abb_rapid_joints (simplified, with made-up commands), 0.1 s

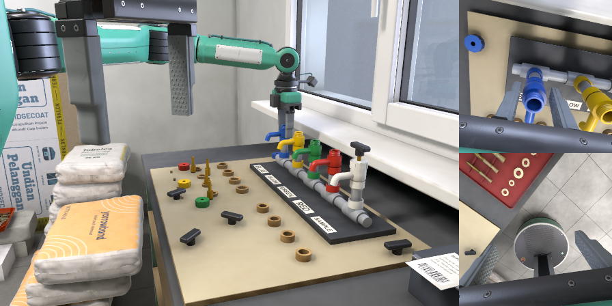R joints 107 23 -89 95 -73 96 -107, 558 -37 344, 0 0 -100, 0 -100 0, 110. L joints 94 90 -102 71 92 -82 22, 438 789 134, 0 0 -100, 65 -76 0, 41. Torso joints 634. Base. Camera 760 -305 403, -40 87 -28, 91 41 -2
T_ROB_R: MoveAbsJ [107.3,22.7,-88.8,94.9,-73.4,96.4,-106.8], v10, fine, tool0;
T_ROB_R: g_MoveTo 110.0;
T_ROB_L: MoveAbsJ [94.0,89.8,-101.6,71.5,92.4,-82.4,21.9], v10, fine, tool0;
T_ROB_L: g_MoveTo 41.1;
Set_torso [634.4];
Set_base [0.0,0.0,0.0];

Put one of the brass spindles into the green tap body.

T_ROB_R: MoveAbsJ [107.3,22.8,-88.8,94.9,-73.4,96.3,-106.7], v30, fine, tool0;
T_ROB_L: MoveAbsJ [94.4,89.9,-100.9,71.6,92.0,-83.5,22.0], v40, fine, tool0;
Set_base [-0.1,0.0,0.0];
